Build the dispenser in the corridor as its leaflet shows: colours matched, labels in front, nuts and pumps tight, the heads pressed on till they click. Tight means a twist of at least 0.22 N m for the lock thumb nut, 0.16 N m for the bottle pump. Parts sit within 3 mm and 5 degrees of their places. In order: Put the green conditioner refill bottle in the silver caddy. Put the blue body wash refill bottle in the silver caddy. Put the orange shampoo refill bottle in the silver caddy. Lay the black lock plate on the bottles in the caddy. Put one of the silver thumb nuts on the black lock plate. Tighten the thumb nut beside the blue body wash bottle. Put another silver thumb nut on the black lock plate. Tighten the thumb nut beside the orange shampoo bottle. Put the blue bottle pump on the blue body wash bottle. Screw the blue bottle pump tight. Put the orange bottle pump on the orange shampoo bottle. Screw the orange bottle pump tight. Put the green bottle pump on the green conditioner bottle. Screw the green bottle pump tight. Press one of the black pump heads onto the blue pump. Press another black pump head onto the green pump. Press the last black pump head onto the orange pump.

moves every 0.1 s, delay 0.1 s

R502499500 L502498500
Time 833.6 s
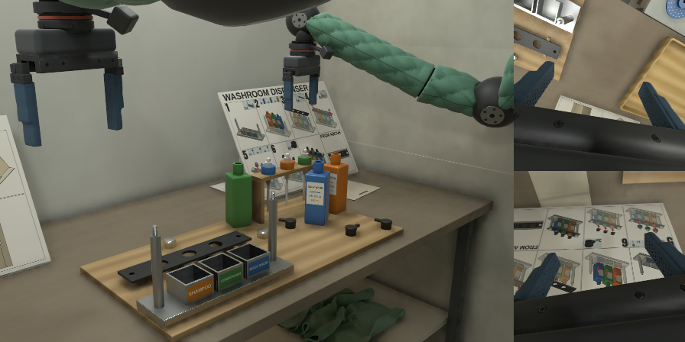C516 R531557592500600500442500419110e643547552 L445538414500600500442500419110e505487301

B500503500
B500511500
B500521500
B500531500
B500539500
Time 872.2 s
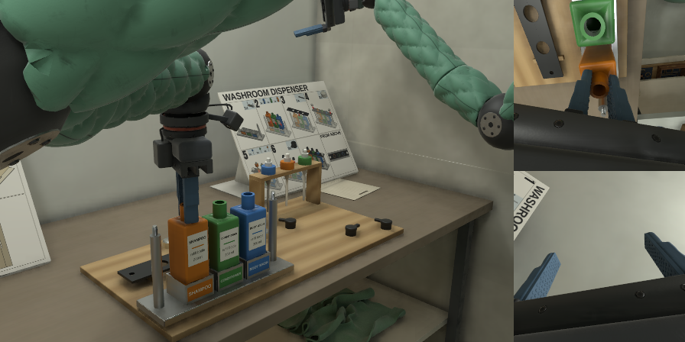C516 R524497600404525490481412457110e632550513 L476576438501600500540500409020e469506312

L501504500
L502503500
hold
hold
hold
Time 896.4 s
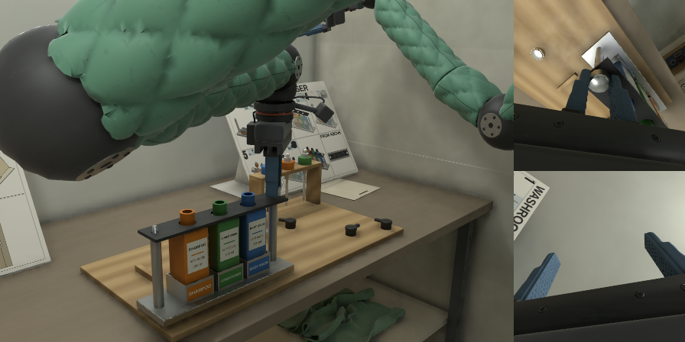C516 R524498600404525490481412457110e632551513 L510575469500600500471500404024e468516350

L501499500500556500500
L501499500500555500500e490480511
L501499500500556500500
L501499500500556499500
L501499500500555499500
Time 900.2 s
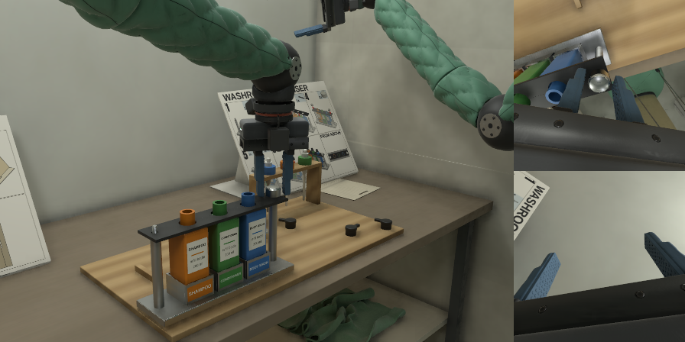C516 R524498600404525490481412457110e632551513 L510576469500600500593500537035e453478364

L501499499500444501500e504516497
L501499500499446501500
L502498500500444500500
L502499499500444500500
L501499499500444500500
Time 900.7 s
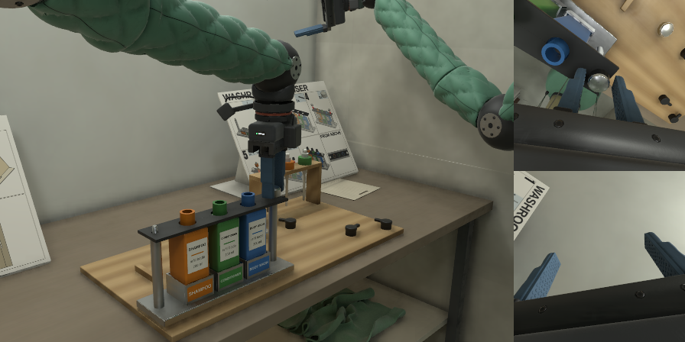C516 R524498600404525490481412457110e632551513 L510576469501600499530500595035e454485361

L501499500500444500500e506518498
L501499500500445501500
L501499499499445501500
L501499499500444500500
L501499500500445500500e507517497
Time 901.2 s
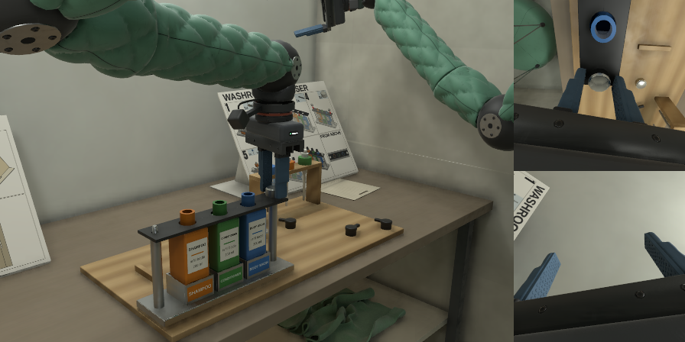C516 R524498600404525490481412457110e632551513 L510576469500600499438501578035e457494357

L501499499500445500500
L501499499500445500500
L501499499500444500500
L501499500500444501500e509519499
L501499500499445501500
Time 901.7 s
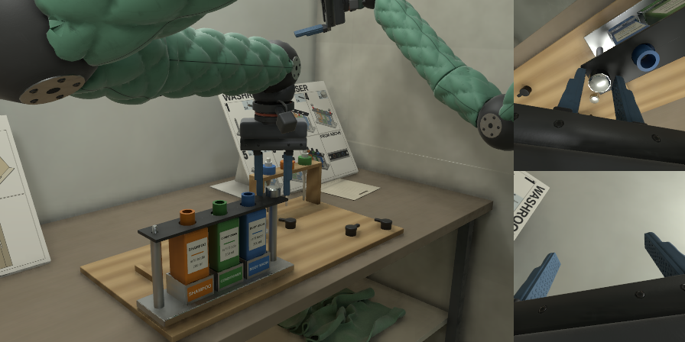C516 R524498600404525490481412457110e632551513 L510576469501600500400501491035e461504353

L502499500500446500500
L502499500500445500500
L501499499500444500500e511520498
L501499499500444500500
L500499499500445501500
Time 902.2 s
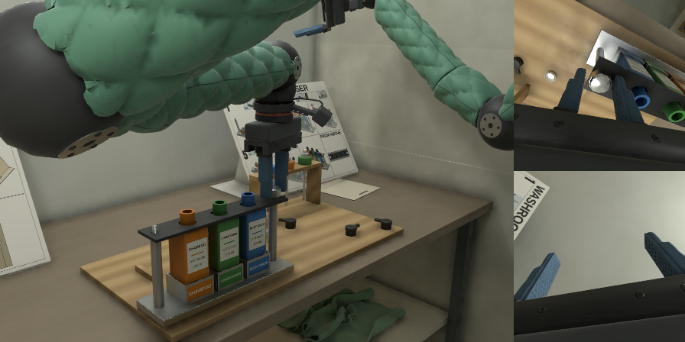C516 R524498600404525490481412457110e632551513 L510576469501600500452500412035e466513350

L501499499500446501500e514522500
L501499500500444501500
L501499500500447500500
L502499499500467500500e510513502
L501499499500487500500
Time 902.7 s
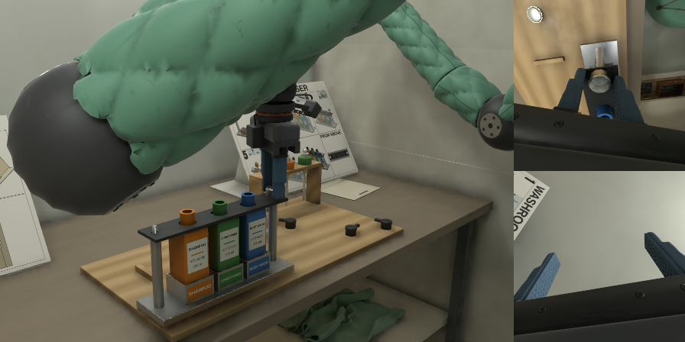C516 R524498600404525490481412457110e632551513 L510576469500600500545500411035e474525348

hold
L501499499500500500465
hold
hold
hold
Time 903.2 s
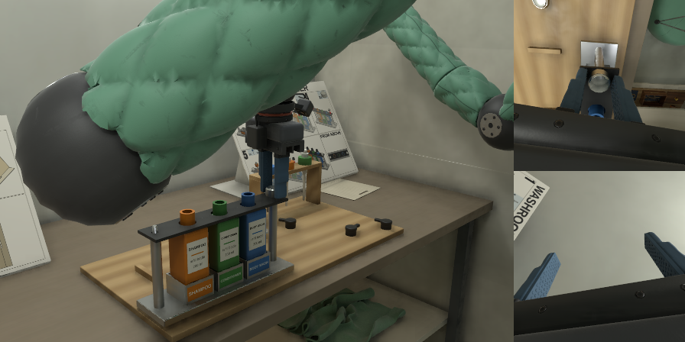C516 R524498600404525490481412457110e632551513 L510576469500600500555500417025e474525347

L501499500500504501500
L501499500500522500500
L501499500500542500500
L501499500500554500500e485478509
L501499500500556500500
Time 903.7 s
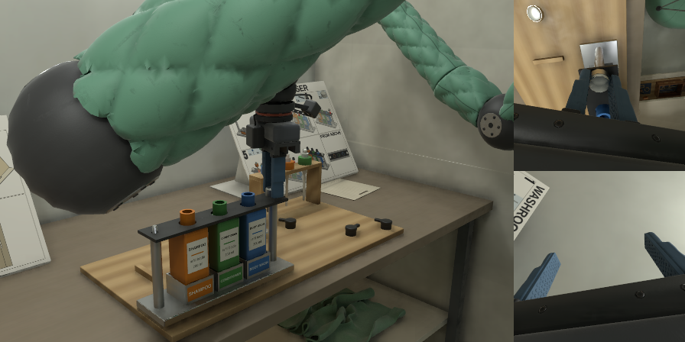C516 R524497600404525490481412457110e632551513 L510576469500600500529500404024e472522348

L501499500500556500500
L501499500500556500500e487480509
L501499500501556500500
L501499500500555500500
L501499500500555500500e490481511
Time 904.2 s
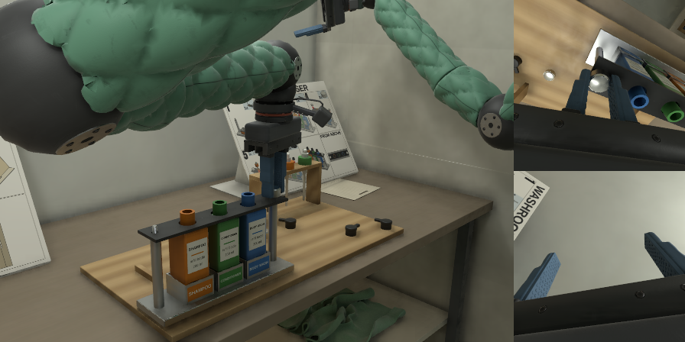C516 R524498600404525490481412457110e632551513 L510576469500600500436500423024e465511351

L501499500500555499500
L501499500500555499500
L501499500500556499500e492482511
L501499500501557500500
L502499500501555500500
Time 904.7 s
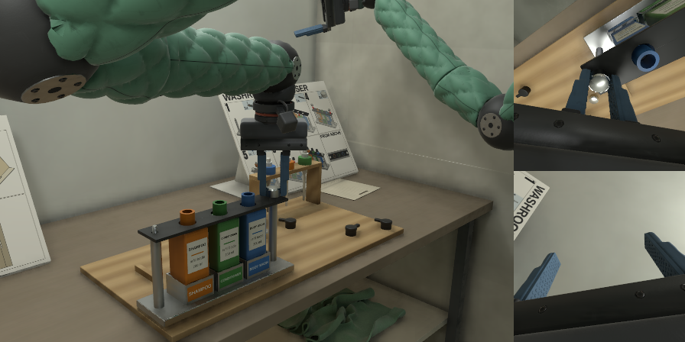C516 R524498600404525490481412457110e632551513 L510576469501600499401501510024e460501354

L502499500500556500500e493483512
L502499500500556500500
L502499500500555500500
L502499500500556500500
L501499500500556499500e495483512
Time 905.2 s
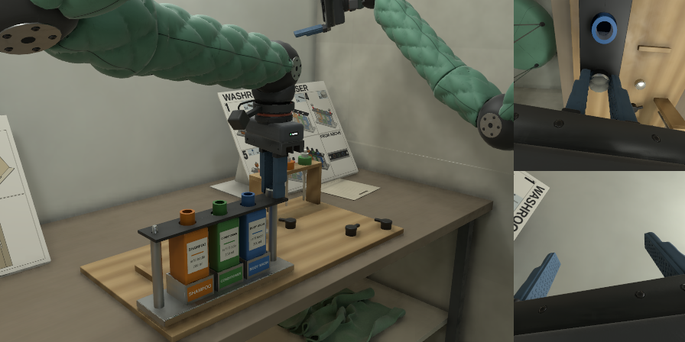C516 R524498600404525490481412457110e632551513 L509576469500600500462500592024e456491359

L501499500500555499500
L501499500500556500500
L501499500500555500500
L501499500500555500500e496484513
L501499500500555500500
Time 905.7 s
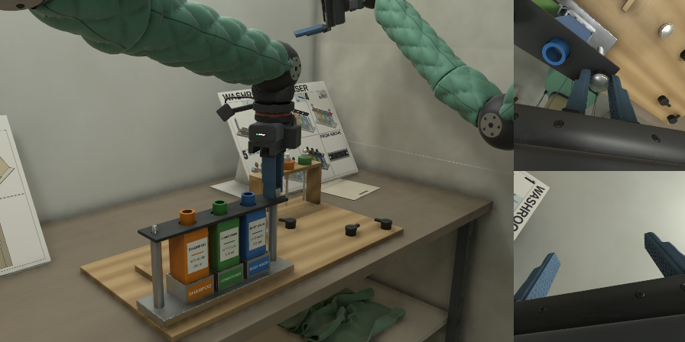C516 R524498600404525490481412457110e632550513 L509576469500600499547501588024e454484362

L501499500501555500500
L501499500501555500500e497484511
L501499500500556500500
L501499500500552500500
L501499500500535500500
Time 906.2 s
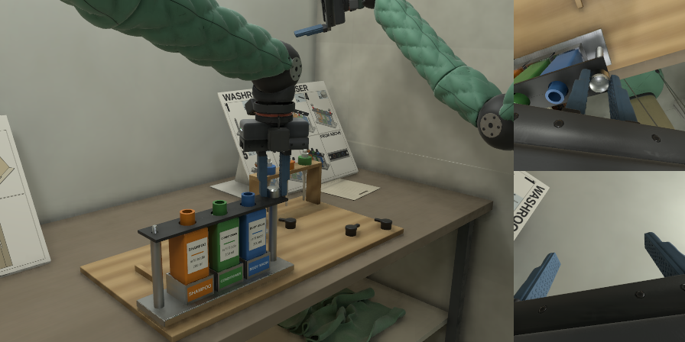C516 R524498600404525490481412457110e632551513 L510576469500600499600500501024e452473367

hold
hold
hold
L501499500500500500514
L501499500500500500511
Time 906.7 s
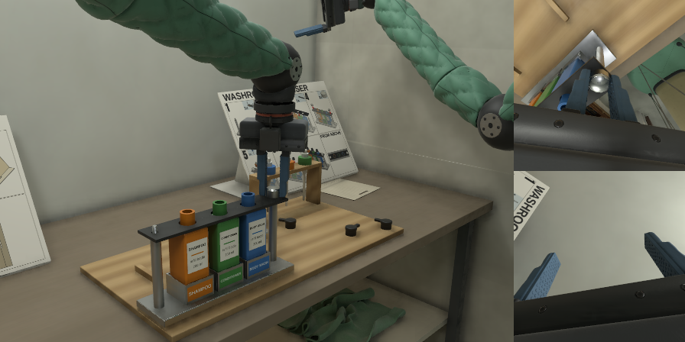C516 R524498600404525490481412457110e632551513 L510576469500600500598500480024e452472368

hold
hold
L502498499500488500500
L502498499500467500500
L501499499500451500500e503515497
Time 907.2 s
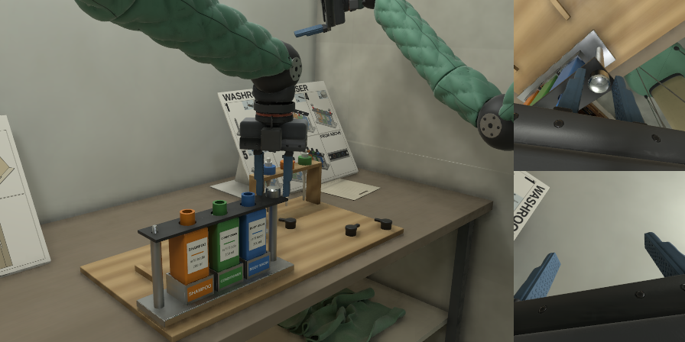C516 R524498600404525490481412457110e632551513 L510576469500600499600500491035e452473368

L501499498500446500500
L500498499500445500500
L501499499500444500500
L501499499500445501500
L501500499500444501500e505517497
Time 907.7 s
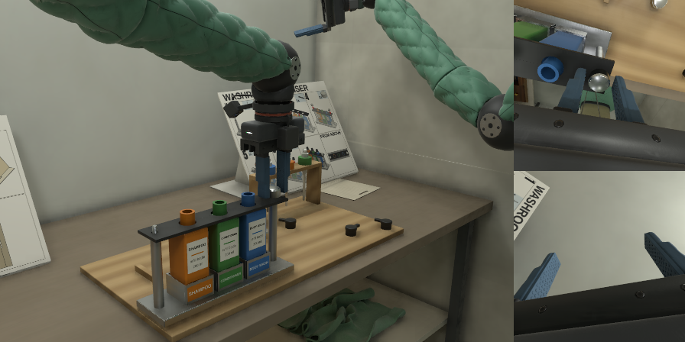C516 R524498600404525490481412457110e632551513 L509576469501600499564500577035e453481363

L501499499500445500500
L501499500500445500500
L502499500500445500500
L502499500499444501500e506518499
L501499499499445500500
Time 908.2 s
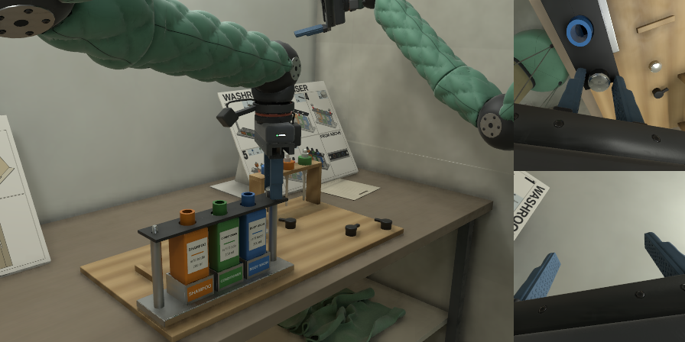C516 R524498600404525490481412457110e632551513 L510576469501600500472500596035e456490359

L501499500500445500500
L501499499500445501500e507518497
L501499499500444501500
L501499500500444500500
L501500499500444500500e508519498
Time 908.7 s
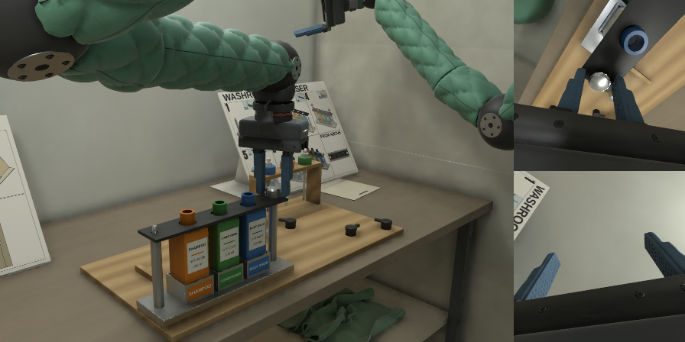C516 R524498600404525490481412457110e632550513 L510576469501600500405501530035e459498355

L501499500500445500500
L501499500500446500500
L502499500500445500500
L502499499499444501500e511520499
L501498499500446501500
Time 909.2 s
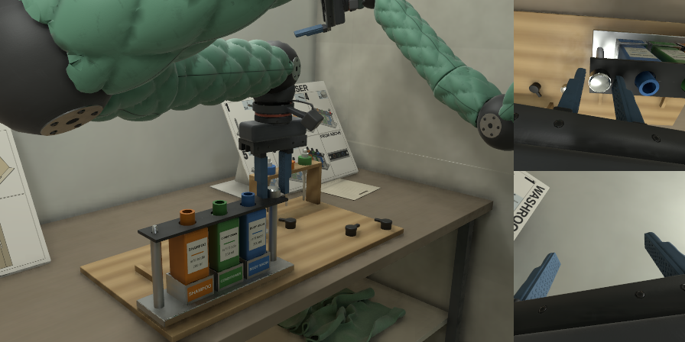C516 R524498600404525490481412457110e632551513 L510576469501600500422501437035e463508352

L501498499500445501500
L501499499500445500500e513522499
L501499500500445500500
L500499500500444500500
L501499500500444501500e515523500
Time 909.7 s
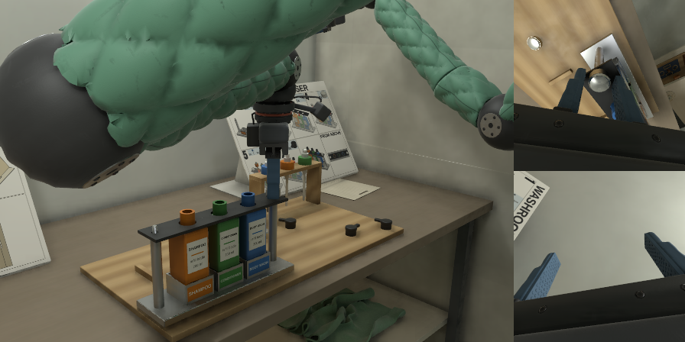C516 R524498600404525490481412457110e632551513 L510576469501600500508500400035e469518349

L501499499500456501500
L501499499500478501500
L501499499500494500500
hold
L501499500500500500465
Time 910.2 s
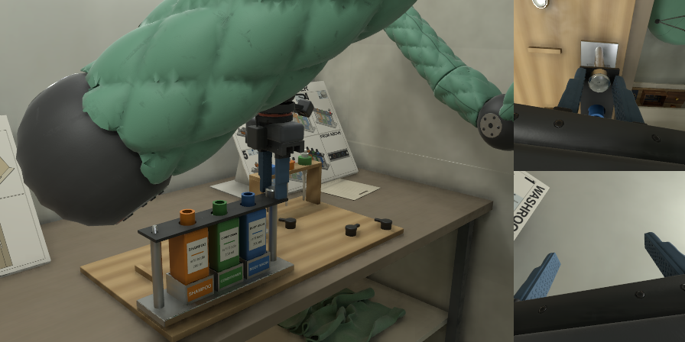C516 R524498600404525490481412457110e632551513 L510576469500600500555500417035e474526348

hold
hold
hold
hold
hold
L501499499500512500500
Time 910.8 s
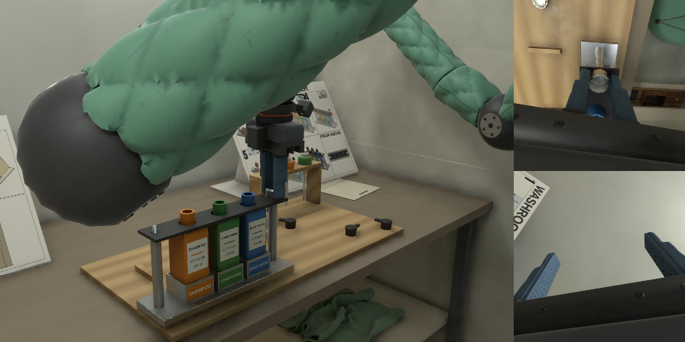C516 R524498600404525490481412457110e632551513 L510576469500600500555500417024e474526348

L501499499500533500500
L501499500500549500500e485478509
L501499500500555500500
L501499500500556500500
L501499500500555500500
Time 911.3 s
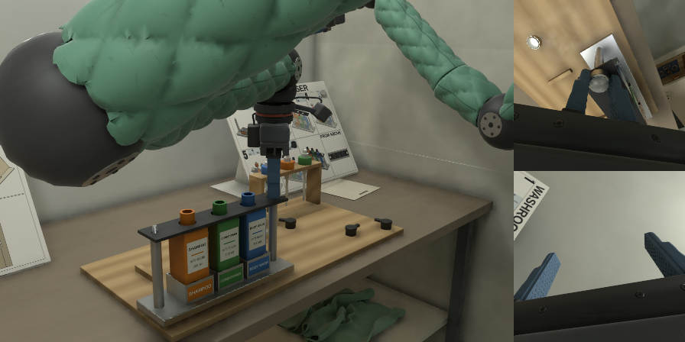C516 R524498600404525490481412457110e632550513 L510576469500600500490500401024e469518349

L501499500500555500500e487479509
L501499500500556499500
L501499500500556499500
L501499500500555500500
L501499500501555500500e491481510
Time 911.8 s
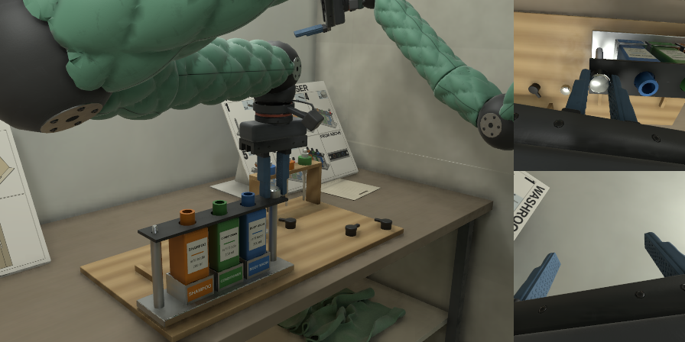C516 R524498600404525490481412457110e632551513 L510576469500600499412500453024e463508352

L501499500501556500500
L501499500501555500500
L501499500500555500500
L502499500500556500500e492482512
L502499500500555499500
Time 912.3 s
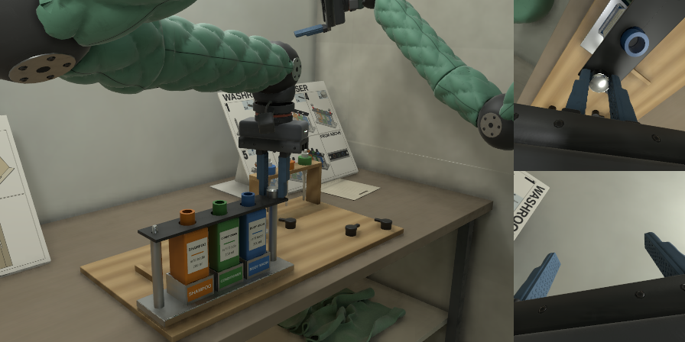C516 R524498600404525490481412457110e632551513 L509576469500600500417500556024e458497356

L502499500500555499500
L502499500500556500500
L502499500500556500500e495483513
L502499500500556500500
L502499500500555500500
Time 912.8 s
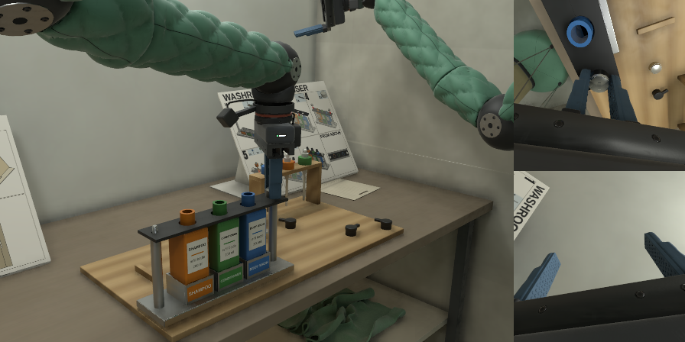C516 R524497600404525490481412457110e632551513 L509576469500600499490501599024e455489359

L502499500500556500500
L502499500500556499500e496483513
L502499499500557499500
L502499499500556500500
L502499499500556500500
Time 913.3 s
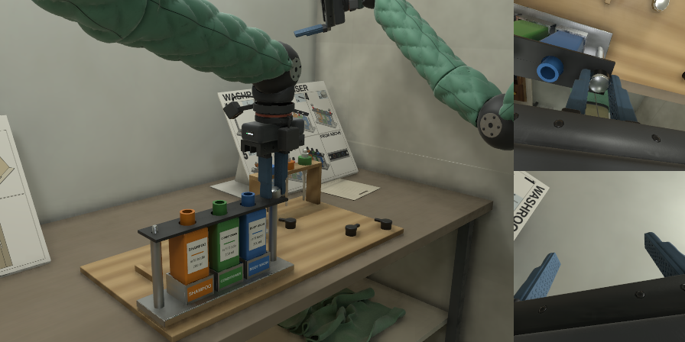C516 R524498600404525490481412457110e632550513 L509576469500600499578500563024e453480364

L502499499500555500500
L501499499500555499500e497483512
L501499499500544499500
L501499499500524500500
hold
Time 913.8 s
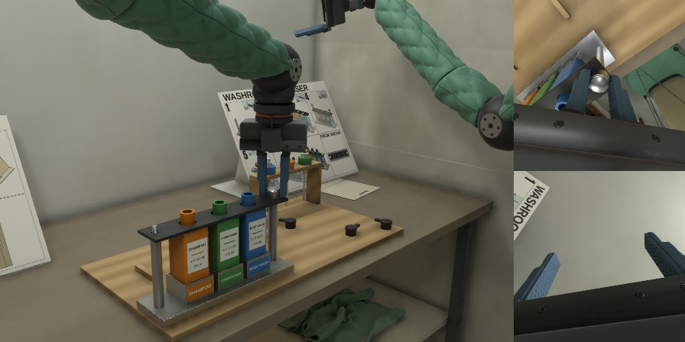C516 R524498600404525490481412457110e632551513 L510576469500600500598500482024e452472368

hold
hold
L501498499500500500515
L501498499500500500511
hold
hold
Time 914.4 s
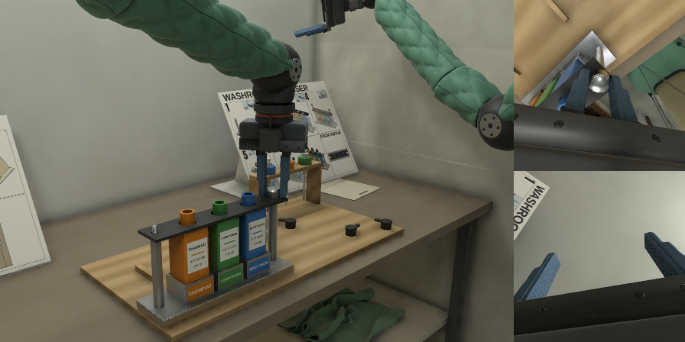C516 R524498600404525490481412457110e632551513 L510576469500600500598500479036e451472368

L501499500500488500500
L501499500500467500500
L501499499500451500500
L501499499500446500500
L501499499500445500500e504517497
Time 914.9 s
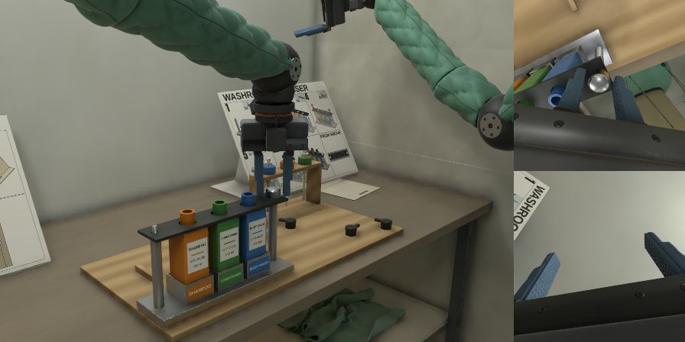C516 R524498600404525490481412457110e632551513 L510576469500600499598500519035e452476366

L501499499500444501500
L501499500500444501500
L501499500500444500500
L501499499500445500500e505517496
L501499499500445500500
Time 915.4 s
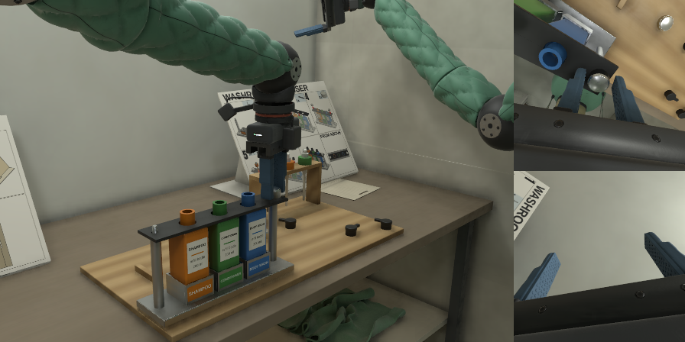C516 R524498600404525490481412457110e632551513 L510576469500600499539500592035e454485362

L502499500500444500500
L502499500499444500500
L501499500499445501500e506517498
L501499499500444501500
L501499499500444501500
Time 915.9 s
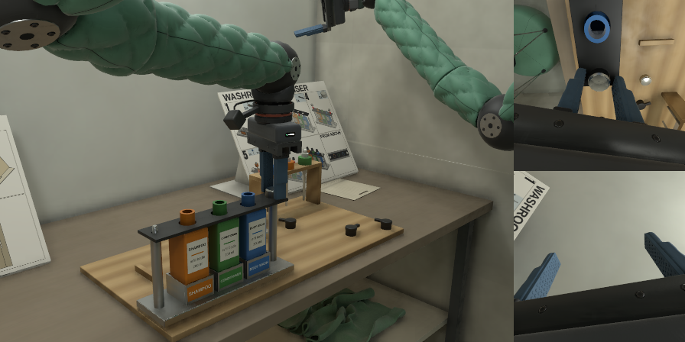C516 R524498600404525490481412457110e632551513 L510576469501600499446501584035e457493358

L501499499500445500500e508519498
L501499500500444500500
L501499500500445500500
L501499500500445500500e509519498
L501499499500445501500
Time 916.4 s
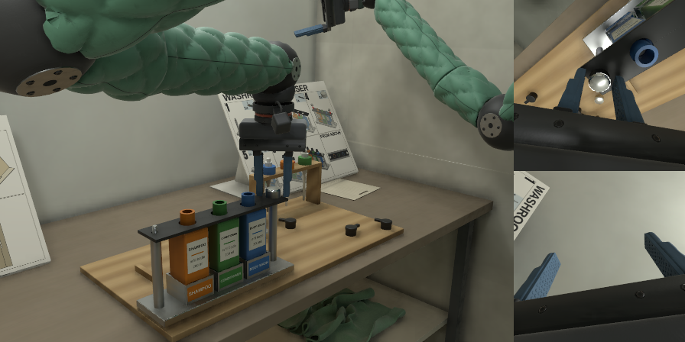C516 R524498600404525490481412457110e632551513 L510576469501600500400501501035e460502354

L501499499500445501500
L502499499500445500500e511520499
L501498500500445500500
L501499500500446500500
L501500499500457500500
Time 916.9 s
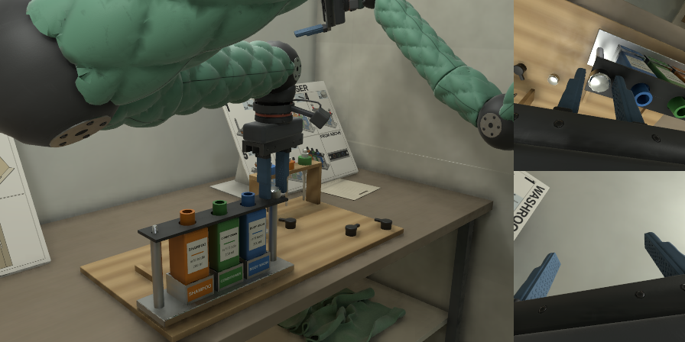C516 R524497600404525490481412457110e632550513 L510576469501600500444500417035e465512351

L501499499500476501500
hold
hold
L501499500500500500465
hold
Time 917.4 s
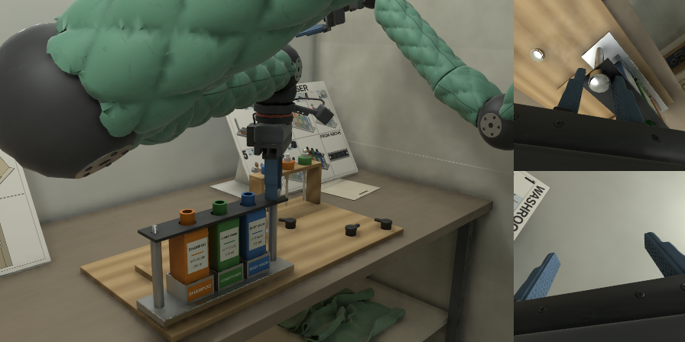C516 R524498600404525490481412457110e632550513 L510576469500600500480500402035e468517350

hold
hold
hold
hold
L501499500500512500500e496494506
L501499500500532500500
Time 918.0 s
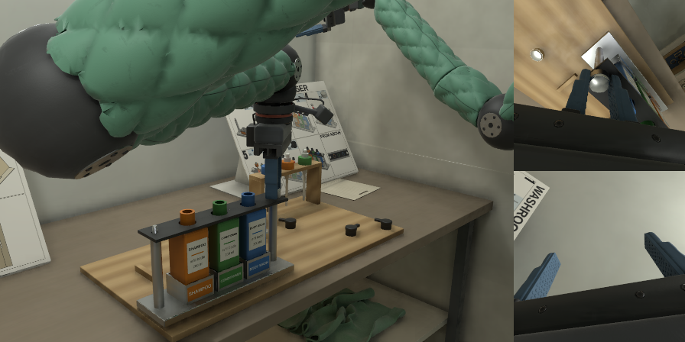C516 R524498600404525490481412457110e632550513 L510576469500600500480500402024e468517350

L501499500500547500500
L501499500500553500500
L501499500500554500500e489480510
L501499500500553500500
L501499500500554499500
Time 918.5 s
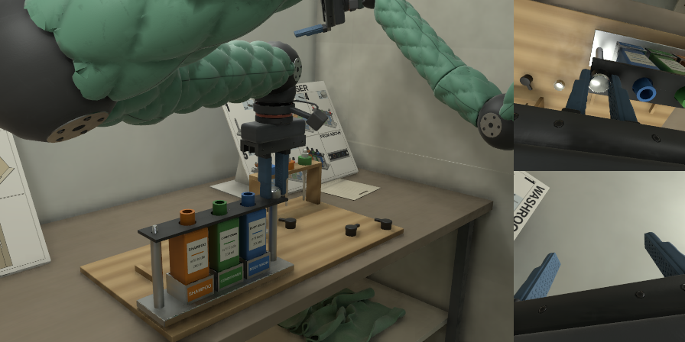C516 R524498600404525490481412457110e632550513 L510576469500600500419500441024e464509352

L501499500500552499500
L501499500500553500500e492483511
L501499500501553500500
L501499500501554499500
L502499500500553499500e493483511
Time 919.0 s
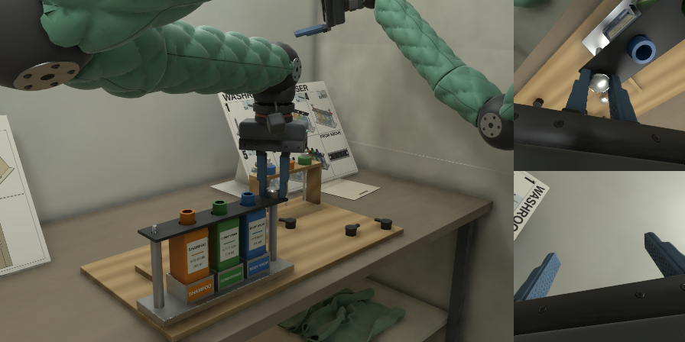C516 R524498600404525490481412457110e632551513 L510576469500600500408500539024e459498356

L502499500500553500500
L502499500500552500500
L501499500500546500500
L501499500500536500500
L501499500500528500500e497490509
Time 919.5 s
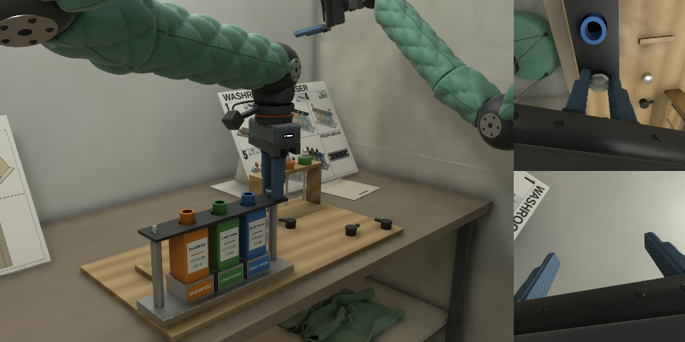C516 R524498600404525490481412457110e632551513 L509576469500600499466501594024e456491359

L501498500500525500500
L502498500500524500500
L502498500500525500500
L502498500500521500500
L502498500500516500500
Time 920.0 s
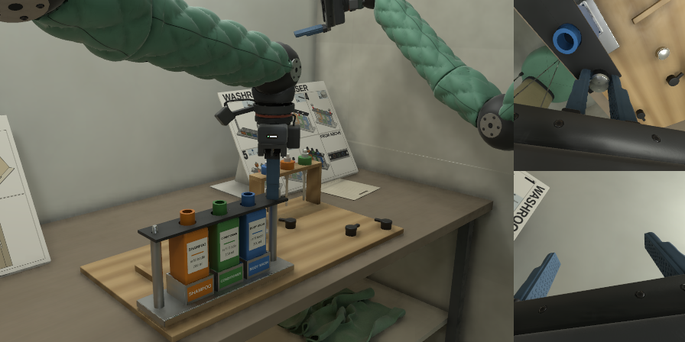C516 R524498600404525490481412457110e632551513 L509576469500600499511501599024e455487361

L501498499500495500500
hold
hold
hold
hold
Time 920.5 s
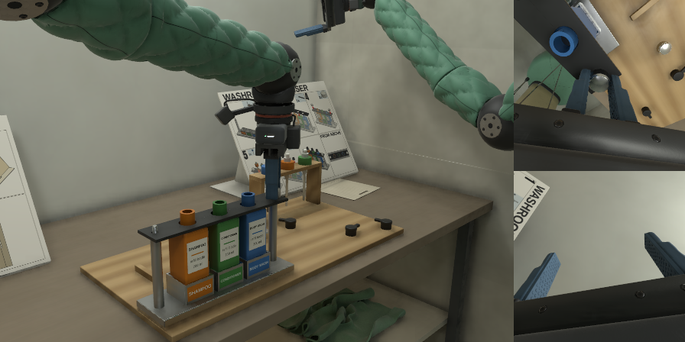C516 R524498600404525490481412457110e632551513 L510576469500600499514501599024e455487361

L501498500500506500500
L501498500500512500500
L501498500500515500500
L501498500500515500500
L501498499500511500500
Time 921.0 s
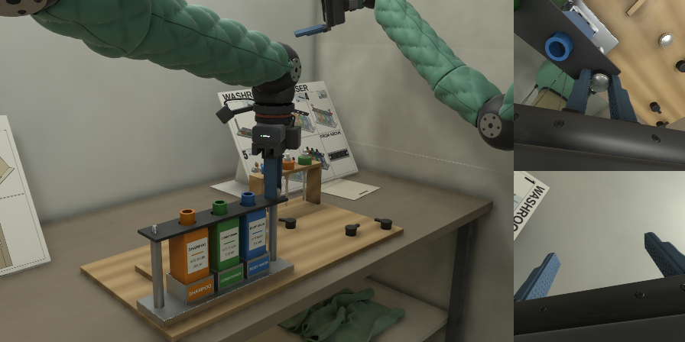C516 R524498600404525490481412457110e632551513 L509576469500600499531501595024e454485361

hold
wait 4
L502498499
hold
hold
L502498499500508500500
